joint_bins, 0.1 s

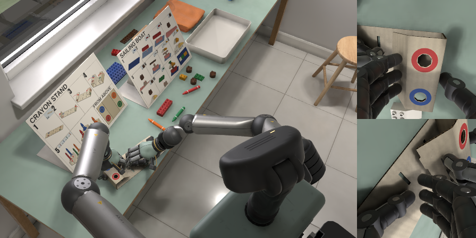R joints 40 37 -58 89 -39 -16 53, 617 -60 24, 42 58 -69, 41 56 72, 4, tips 0 -11 144, 23 11 146, 0 11 147, -23 11 147. L joints 87 6 -113 58 -62 14 55, 628 27 50, 1 -14 -99, 2 99 -14, 49, tips 0 39 145, 23 -27 148, 0 -27 147, -23 -27 147. Torso joints 716. Base. Camera -32 379 1336, 41 -45 -79, -71 -71 3

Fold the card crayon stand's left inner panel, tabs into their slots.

128 128 128 128 128 128 128 54 128 128 128 128 128 128 128 128 128 128 128 128 128 127 128 128 128 127 128 98 128 128 128 128 128 128 128 128 128 128 128 128 128 128 128 128
